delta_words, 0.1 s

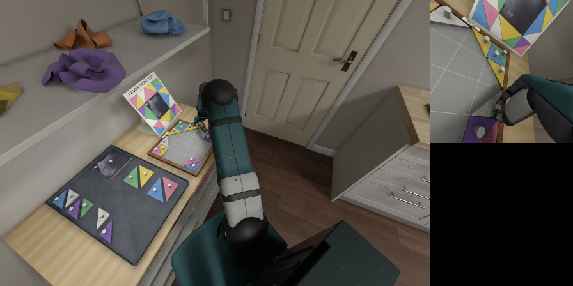R -66 728 723, 28 95 -10, -53 24 81, 4, tips 15 33 124, 16 59 125, 7 43 71. Base. Camera 769, 0 76 65, 100 0 0

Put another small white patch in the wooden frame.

R right 0 open 2t500498500i500502500m500500500 B500500500
